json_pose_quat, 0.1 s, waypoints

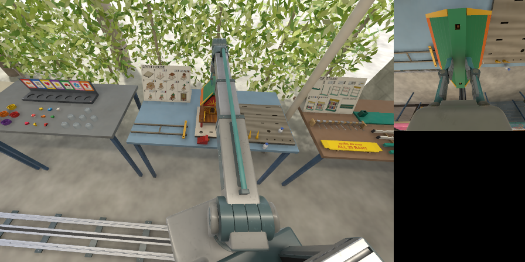R 791 -262 319, 0 0 -100, -41 -91 0, 25. Base. Camera 26 144 909, 58 -21 -79, -34 -94 0
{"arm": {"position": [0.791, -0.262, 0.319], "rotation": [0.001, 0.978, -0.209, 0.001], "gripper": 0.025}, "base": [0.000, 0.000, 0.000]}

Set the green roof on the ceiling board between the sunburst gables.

{"arm": {"position": [0.790, -0.261, 0.311], "rotation": [-0.002, 0.978, -0.209, 0.001], "gripper": 0.000}, "base": [0.000, 0.000, -0.001]}
